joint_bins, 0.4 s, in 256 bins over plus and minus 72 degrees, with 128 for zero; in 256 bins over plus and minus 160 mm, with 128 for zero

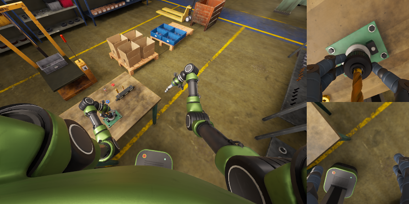R joints -5 34 71 42 -107 82, 663 -93 211, 12 5 -99, 38 -92 0, 126, tips 0 -75 146, 12 74 147, -12 74 147. L joints 44 4 95 39 -111 78, 401 441 88, 0 1 -100, 37 -93 -1, 42, tips 0 31 145, 12 -29 146, -12 -28 147. Torso joints 769. Camera 101 10 918, 50 7 -86, 14 -99 0

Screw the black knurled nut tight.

128 128 128 128 128 128 255 128 128 128 128 128 128 128 128 128 129 115 142 127 168 180 100 128 134 129 128 123 129 128 123 129 128
